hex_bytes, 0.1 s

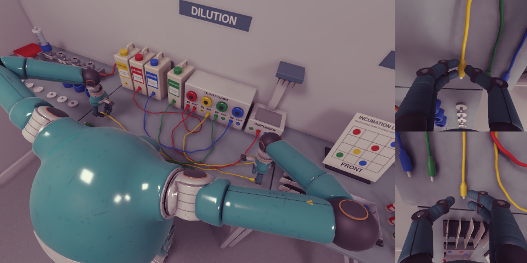R 311 720 378, 13 99 0, 23 -3 97, 23, tips 0 -20 145, 12 19 147, -12 20 146. L -420 728 704, -8 99 11, -47 6 -88, 8, tips 0 14 144, 12 -12 146, -12 -11 146. Base. Camera 784, 6 76 64, 100 -8 0

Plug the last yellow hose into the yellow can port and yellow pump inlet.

802816841819814812D21800800800800800800800800800800800800800800800FFF800800800800800800800800800800800800
